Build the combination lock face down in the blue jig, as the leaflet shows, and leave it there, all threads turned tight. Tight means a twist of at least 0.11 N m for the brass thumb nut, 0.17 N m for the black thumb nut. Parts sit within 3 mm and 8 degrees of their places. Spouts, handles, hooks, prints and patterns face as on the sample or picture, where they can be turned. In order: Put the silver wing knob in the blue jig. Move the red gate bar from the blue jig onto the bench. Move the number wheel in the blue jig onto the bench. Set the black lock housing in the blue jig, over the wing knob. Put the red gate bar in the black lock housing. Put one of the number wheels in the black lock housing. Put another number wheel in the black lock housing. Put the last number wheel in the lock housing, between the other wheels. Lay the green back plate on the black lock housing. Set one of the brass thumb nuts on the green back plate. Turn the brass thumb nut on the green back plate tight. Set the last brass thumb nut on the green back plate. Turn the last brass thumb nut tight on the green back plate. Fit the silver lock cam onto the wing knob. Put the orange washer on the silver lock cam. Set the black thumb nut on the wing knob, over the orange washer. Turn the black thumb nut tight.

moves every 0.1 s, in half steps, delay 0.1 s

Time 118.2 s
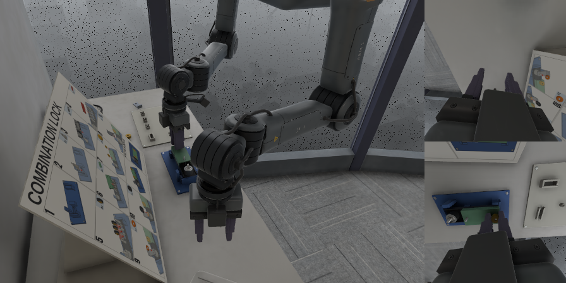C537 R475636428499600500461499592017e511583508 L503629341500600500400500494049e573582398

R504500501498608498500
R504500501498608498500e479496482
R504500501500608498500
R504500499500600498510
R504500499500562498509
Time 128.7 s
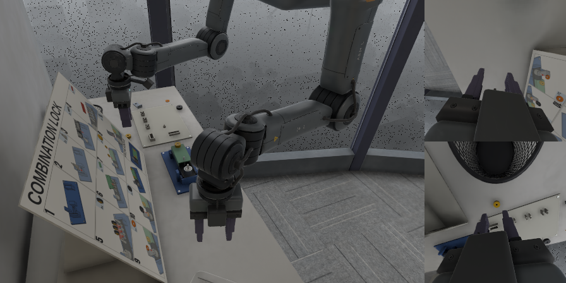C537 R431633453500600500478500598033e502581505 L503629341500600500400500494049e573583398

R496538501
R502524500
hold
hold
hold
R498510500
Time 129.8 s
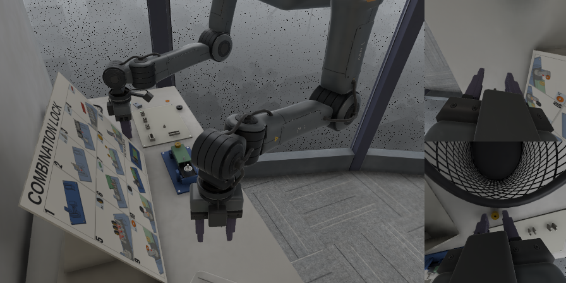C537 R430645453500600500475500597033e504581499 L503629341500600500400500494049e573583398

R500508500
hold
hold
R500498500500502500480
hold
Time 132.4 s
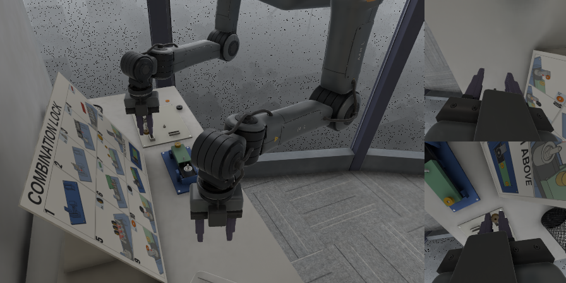C537 R452631436500600500402500478017e511582504 L503629341500600500400500494049e573583398

R545500465500412500500e509500493
R545500465500410498500
R545500465500410498500
R545500463500410500500
R545500465500410500500
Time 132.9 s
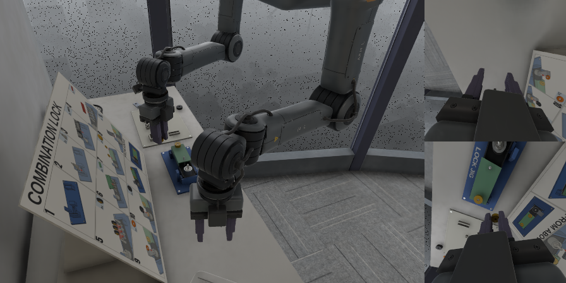C537 R464631426500600501453501412017e514582500 L503629341500600500400500494049e573583398

R545500465500410500500
R545500463500410498500
R545500463500412498500
R545500465500414500500
R537508472500426500500
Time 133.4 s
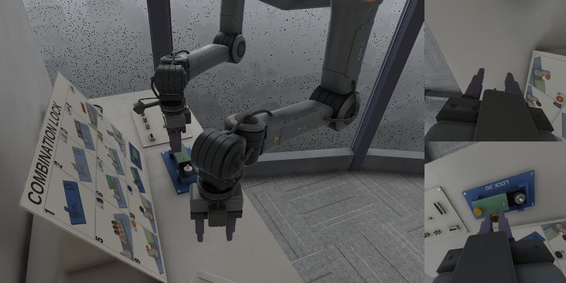C537 R477631416500600501536501407017e516581494 L503629341500600500400500494049e573583398

R528514478500444498500
R514510488500468498500
hold
R500500500498500500500
hold
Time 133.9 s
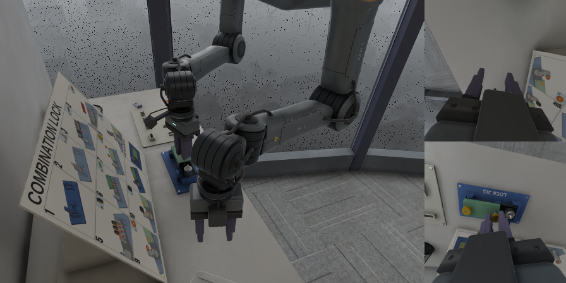C537 R482633412500600501567501426017e516580491 L503629341500600500400500494049e573583398

R500500500500500500500
R500502500
R500506502
R500510502
R500508502
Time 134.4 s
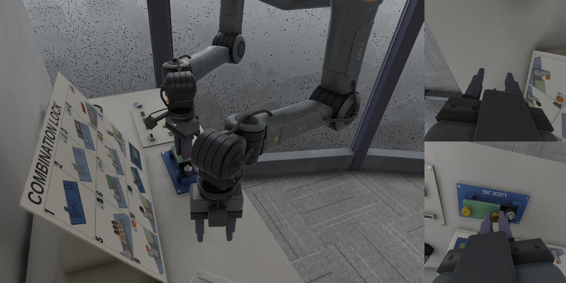C537 R482634412500600501567500426017e516581491 L503629341500600500400500494049e573583398

hold
hold
R500506500500502500490
R500512500
R498510500
R500504500500502500500
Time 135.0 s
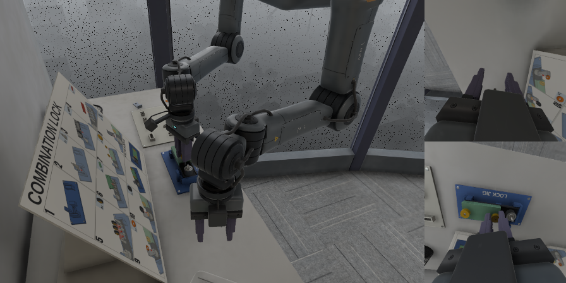C537 R482636412500600501566500425017e514581492 L503629341500600500400500494049e573583398

R500504500500518500500
R500504500500538500500
R500504500500566500500
R500504500500592500500
R500504500500602500500
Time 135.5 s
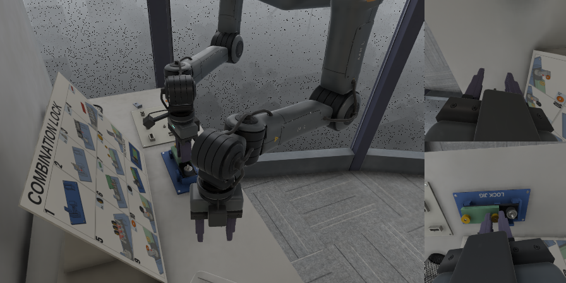C537 R482636412500600500542500409017e514581493 L503629341500600500400500494049e573583398

R500504502500604500500
R500504502500606500500
R500504502500606500500
R500504502500606500500
R500504502500606500500
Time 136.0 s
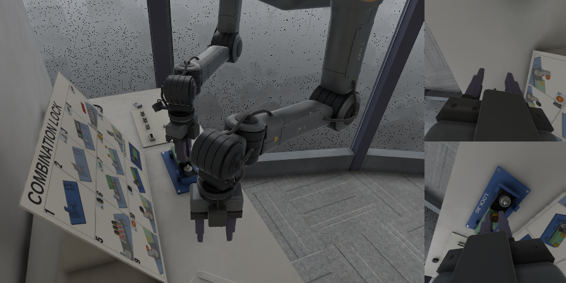C537 R482636412500600500448500414017e514582496 L503629341500600500400500494049e573583398

R500504502500606500500
R500504502500606500500
R500504502500606500500
R500504502500606500500
R502504502500606500500
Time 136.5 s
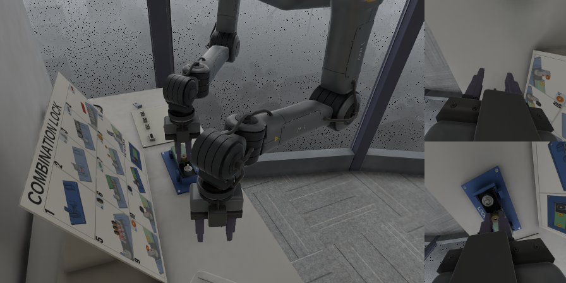C537 R481636412500600500400500497017e512582497 L503629341500600500400500494049e573583398

R502504502500606500500
R502504502500606500500e491496484
R502504502500606500500
R502504502500604500500
R502504502498606500500
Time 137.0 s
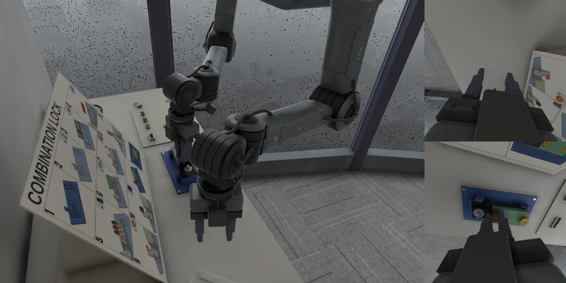C537 R481636412499600500443500582017e509581495 L503629341500600500400500494049e573582398

R502504500498606500500
R502504500500606498500
R502502500500606500500
R502502500500606500500e498498489
R502502500498606500500e503500496
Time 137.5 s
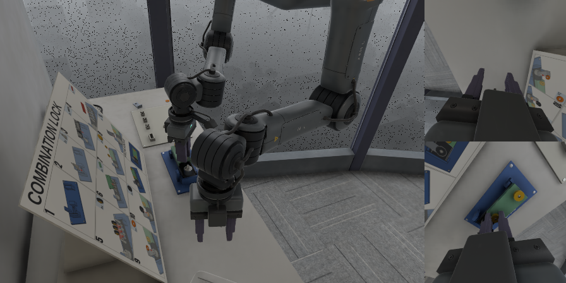C537 R481636412499600500538500593017e506579489 L503629341500600500400500494049e573582398

R502502502498604500500e504502501
R500502502500604500500e502500500
R500502502500596500510e504500501
R500502500500560500509
R500502500500522500500
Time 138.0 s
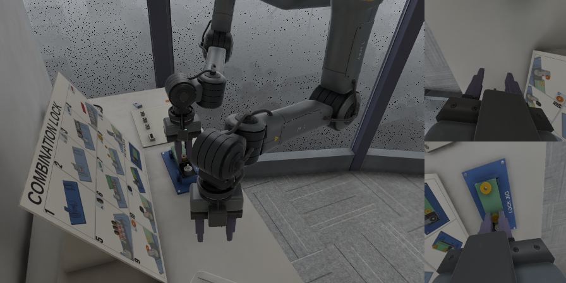C537 R481636412500600500598500521017e506579489 L503629341500600500400500494049e573582398

hold
hold
R502500500
hold
R500500500
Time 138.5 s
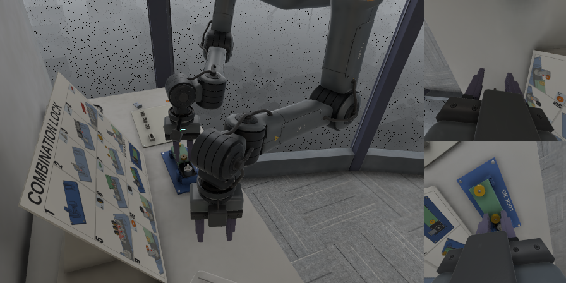C537 R482636412500600500599500511026e507579488 L503629341500600500400500494049e573582398

hold
hold
R500500500500480500500
R500500500500458500500
R500500502500432500500
R500500500500410500500
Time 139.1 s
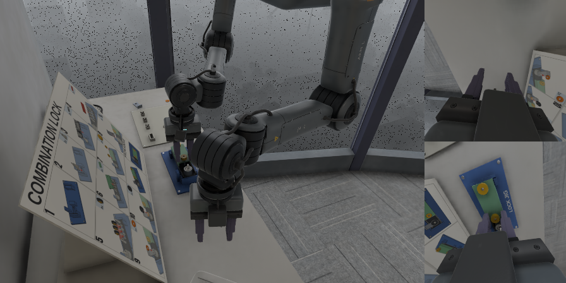C537 R482636412500600500596500527026e507579489 L503629341500600500400500494049e573582398

R500500500500400500500
R500500500500396500500
R500500500500396500500
R500500500500396500500
R500500500500396500500
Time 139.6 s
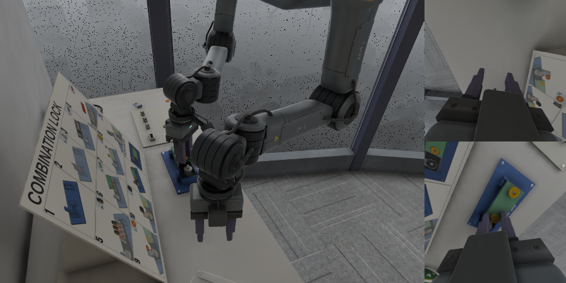C537 R482636413500600500536500593026e509581495 L503629341500600500400500494049e573582398

R500498500500396500500
R500500500500396500500
R500500500500396500500
R500500500500396500500
R500500500502396500500
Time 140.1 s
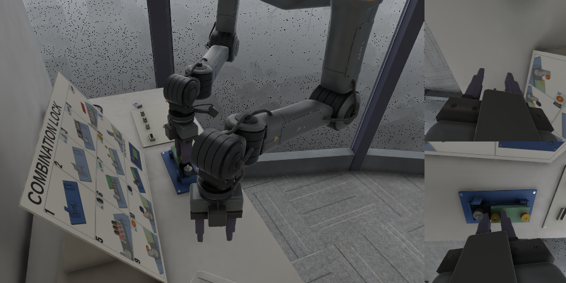C537 R482636413499600500441500580026e512581498 L503629341500600500400500494049e573582398

R500500500502396500500
R500500500500396500500
R500500498500396498500
R500498498500396500500
R500498498500396500500
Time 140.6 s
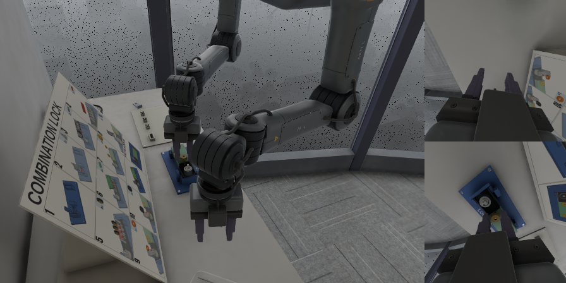C537 R482636413500600500400500494026e513581497 L503629341500600500400500494049e573582398

R500500502502396500500
R500500502502396500500
R500500500500396500500
R500500498500398500500
R500500500500402500500
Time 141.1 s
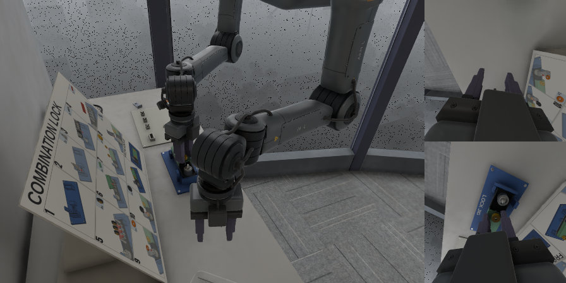C537 R482636413499600500451500413026e514581494 L503629341500600500400500494049e573582398

R500500500500422498500
R500500500500448498500
R500500500500474500500
hold
hold
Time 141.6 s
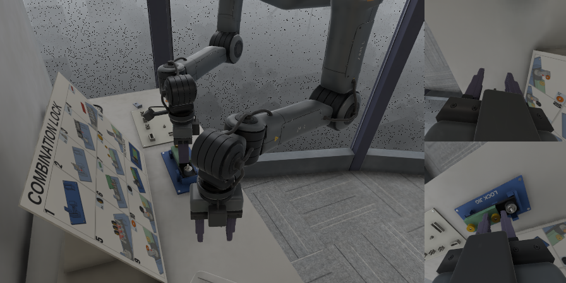C537 R481636412500600500512500401026e513580490 L503629341500600500400500494049e573582398

R500500500500502500484
hold
hold
hold
hold
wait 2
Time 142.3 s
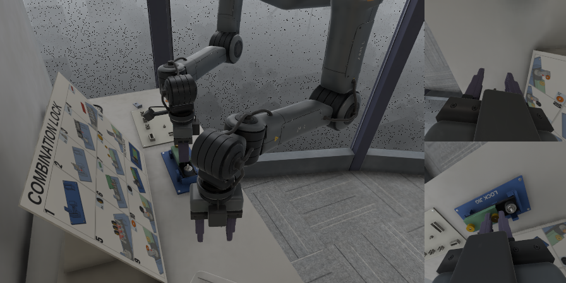C537 R481636412500600500511500401017e513580490 L503629341500600500400500494049e573582398

hold
R500500500500520500500
R500500500500544500500
R500500500500572500500
R500500500500594500500
R500500500500604500500
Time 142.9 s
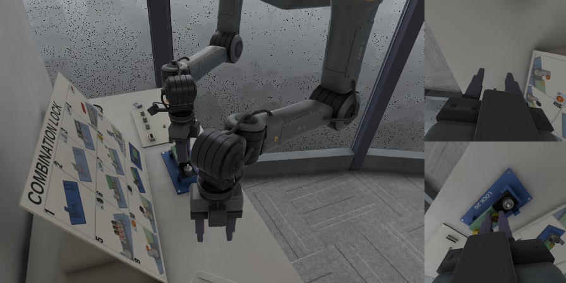C537 R481636412499600500470500405017e513580492 L503629341500600500400500494049e573582398

R500500500500606500500
R500500500500608500500
R500500500500608500500
R500500500500608500500
R500500500500608500500
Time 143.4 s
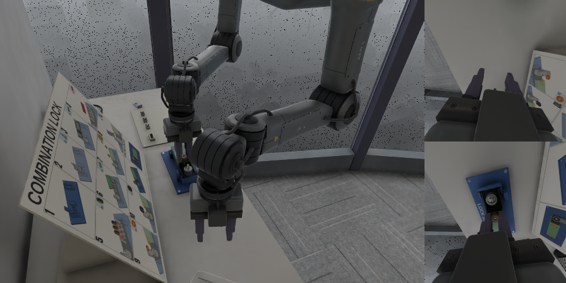C537 R481636412500600501403500476017e514581496 L503629341500600500400500494049e573582398

R500500500500606500500
R500500500498606500500
R500500500498608500500
R500500500500608500500
R500500500500608500500
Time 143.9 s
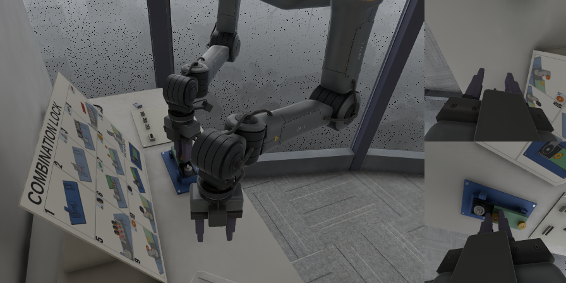C537 R481636412500600500430500571017e513581497 L503629341500600500400500494049e573582398

R500500500500608500500
R500500500500608500500
R500500500498608500500
R500500500498608500500
R500500500500606500500
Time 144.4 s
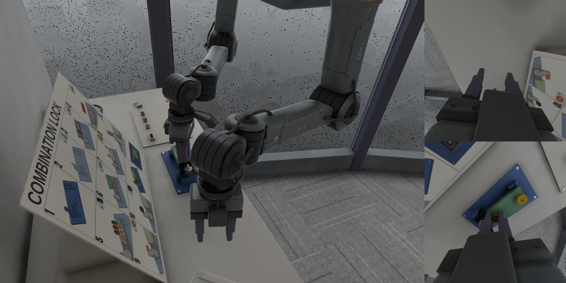C537 R482636412500600500525500597017e510581496 L503629341500600500400500494049e573582398

R500500500500608500500
R500500500500608500500
R500500500500606500500
R500500500500598500510
R500500500500562500509
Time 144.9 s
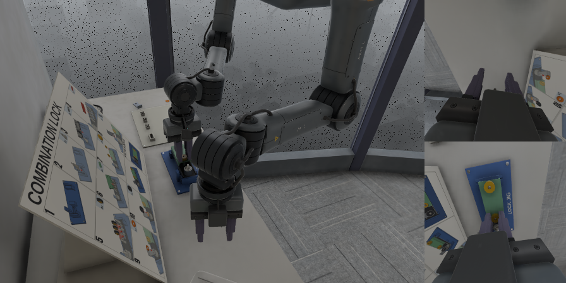C537 R482636412500600500596500530017e508580491 L503629341500600500400500494049e573582398

R500500500500522500500
hold
hold
hold
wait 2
R500500500500480500500
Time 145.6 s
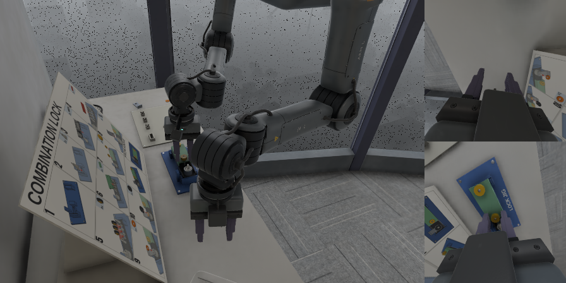C537 R482636412500600500599500511026e507579489 L503629341500600500400500494049e573582398

R500500500500458500500
R500500502500432500500
R500500500500410500500
R500500500500398500500
R500500500500396500500
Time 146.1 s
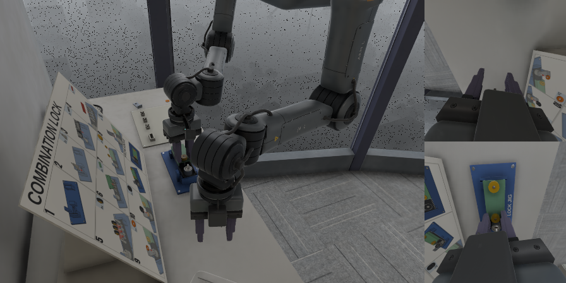C537 R481636412500600500582500557026e508580492 L503629341500600500400500494049e573582398

R500500500500396502500
R500500500498396500500
R500500500500396500500
R500500500500396500500
R500500500500396500500
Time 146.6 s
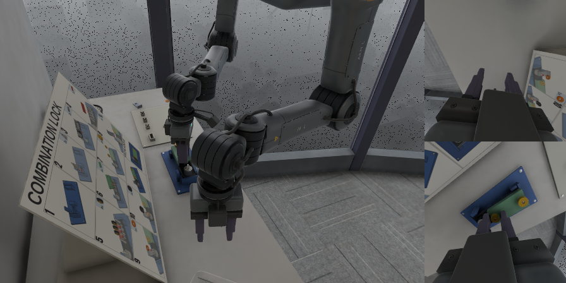C537 R482636412500600500496500600026e511581496 L503629341500600500400500494049e573582398

R500500500500398500500
R500500500500398500500
R500500500500396500500
R500500500500396500500
R500500500500396500500
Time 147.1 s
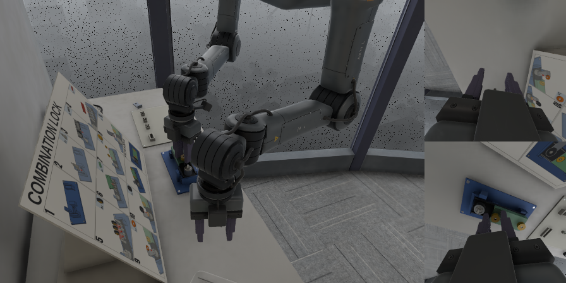C537 R482636413500600500414500551026e513581498 L503629341500600500400500494049e573582398

R500500498500396500500
R500500498500396500500
R500500500500396502500
R500500502500396502500
R500500500500396500500
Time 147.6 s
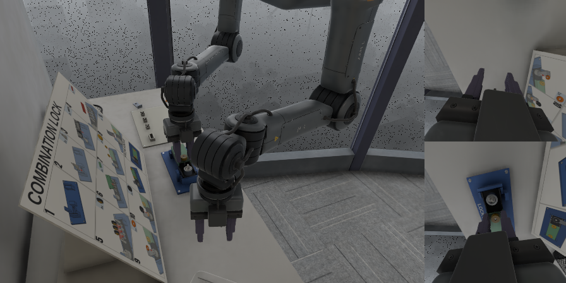C537 R482636412500600500410499455026e514581496 L503629341500600500400500494049e573582398

R500500498502396500500
R500500498502396500500
R500500500500402500500
R500500500500424500500
R500500502500448500500
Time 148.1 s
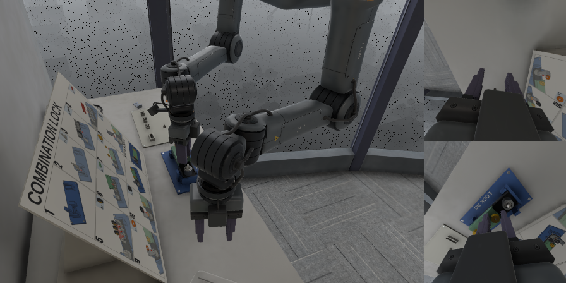C537 R482636412500600500487500401026e513580491 L503629341500600500400500494049e573582398

R500500500500474500500
R500500500500492500500
hold
hold
R500498500500502500483
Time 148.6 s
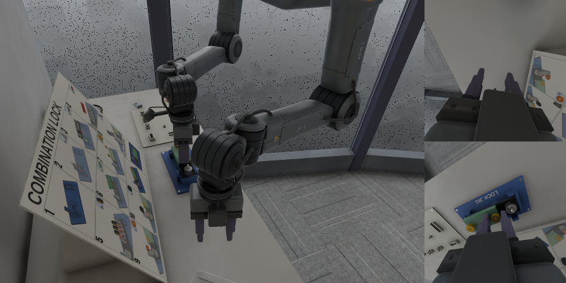C537 R481636413500600500512500401026e513580490 L503629341500600500400500494049e573582398

hold
hold
hold
hold
hold
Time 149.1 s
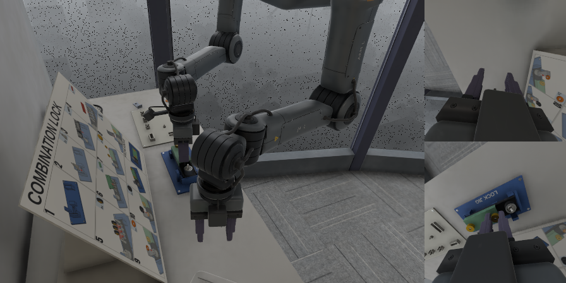C537 R481636413499600500511500401017e513580490 L503629341500600500400500494049e573582398

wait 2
R500500500500518500500
R500500500500544500500
R502500500500572500500
R502500500500594500500
R500500500500606500500
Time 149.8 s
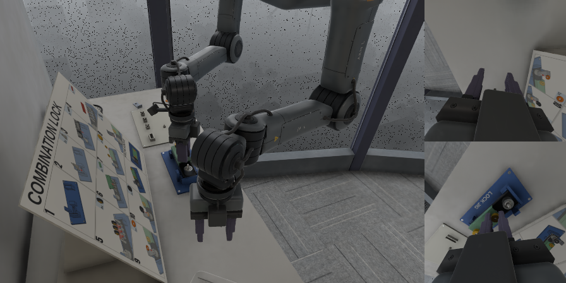C537 R481636412499600500471500404017e513580492 L503629341500600500400500494049e573582398

R500500500500608500500
R500500500498608500500
R500500500498608500500
R500502500500608500500
R500502500500606500500
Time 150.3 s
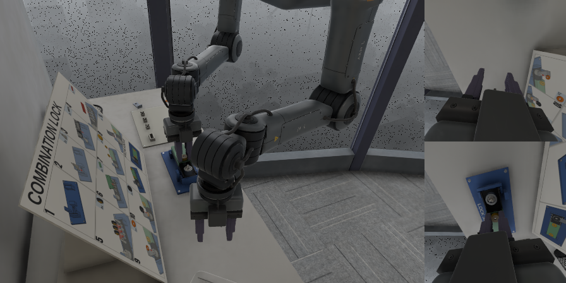C537 R482636413500600500403500476017e514581496 L503629341500600500400500494049e573582398

R500500500500606500500
R500500500500608500500
R500500500500608500500
R500500500500608500500
R500500500500608500500
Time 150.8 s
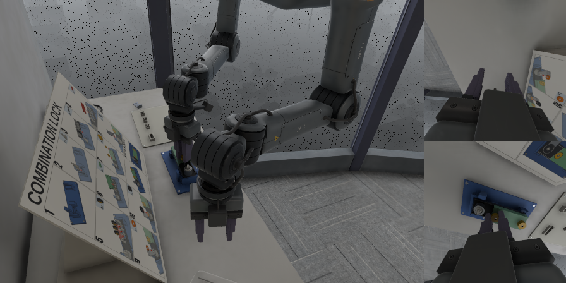C537 R482636412500600501429499571017e512581497 L503629341500600500400500494049e573582398

R500502500500608500500
R500502500500608500500
R500500500500608500500
R500502500500608500500
R500502502500608500500
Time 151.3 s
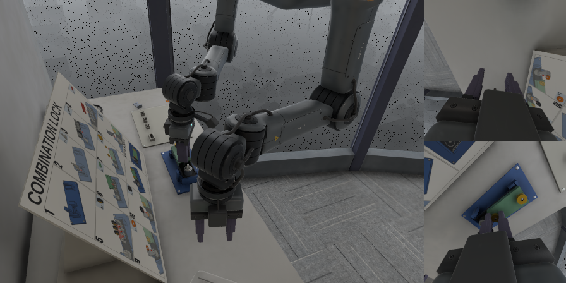C537 R482636412500600501525499597017e510581495 L503629341500600500400500494049e573582398

R500502502500606500500
R500502502500606500500
R500502502500608500500
R500502502500600500510
R500502502500560500509
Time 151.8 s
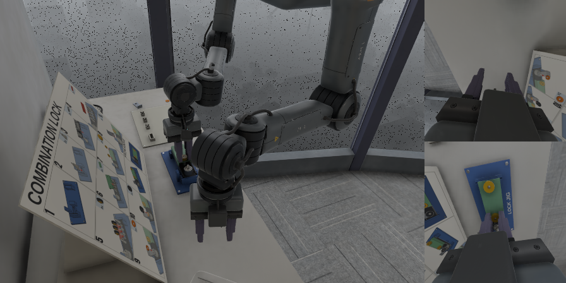C537 R482636412501600500596499529017e508580491 L503629341500600500400500494049e573582398

R500502502500520500500
hold
hold
R500498498
hold
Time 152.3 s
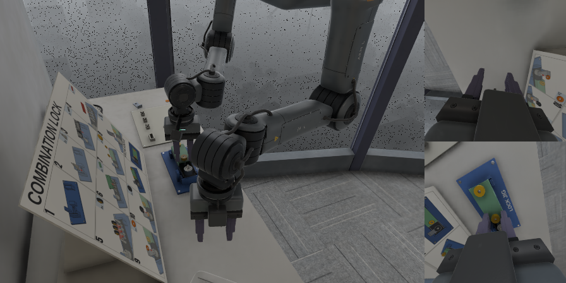C537 R482636413500600500599500512026e507579489 L503629341500600500400500494049e573582398

hold
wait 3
R500500500500482500500
R500500500500460500500
R500500500500432500500
R500500500500408500500
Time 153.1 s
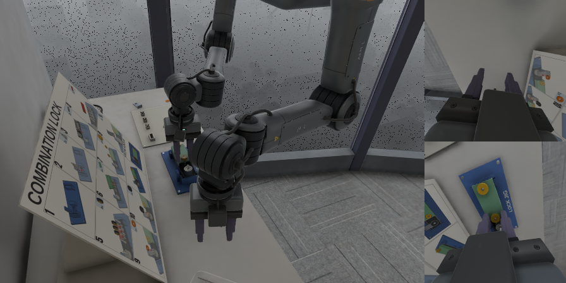C537 R482636412500600500596500526026e508579490 L503629341500600500400500494049e573582398

R500500500500398500500
R500500500498398500500
R500500500498396500500
R500500500500396500500
R500500500500396500500
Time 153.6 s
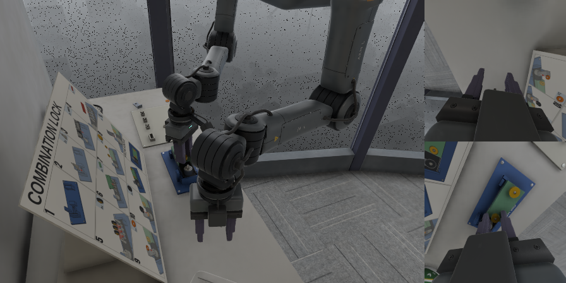C537 R482636413501600500535500594026e510581495 L503629341500600500400500494049e573582398

R500500500498396500500
R500500500498396500500
R500500500500396500500
R500500498500396500500
R500500498500396500500
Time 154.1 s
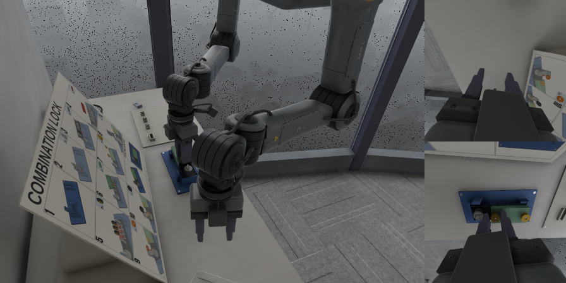C537 R481636413500600500440500580026e512581497 L503629341500600500400500494049e573582398

R500500500500396500500
R500500500500398500500
R500500500498396500500
R500500500498396500500
R500500500500396500500
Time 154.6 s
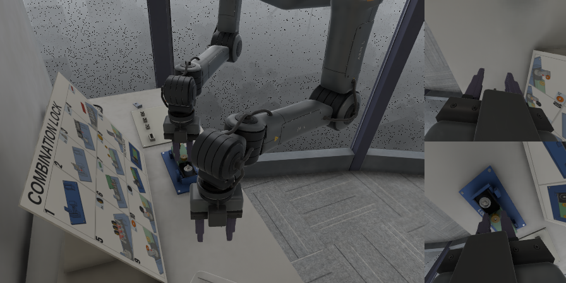C537 R482636412500600500400500493026e514581496 L503629341500600500400500494049e573582398

R500500500500396500500
R500500500500396500500
R500500500500396500500
R500500500500398500500
R500500500500402500500
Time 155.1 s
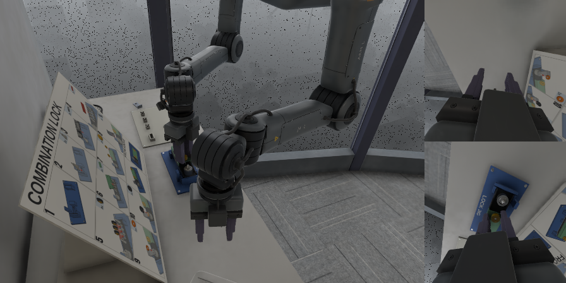C537 R482636413500600500451500413026e514581493 L503629341500600500400500494049e573582398

R500500500500422500500
R500500500500448500500
R500500500500474500500
R500500500
hold
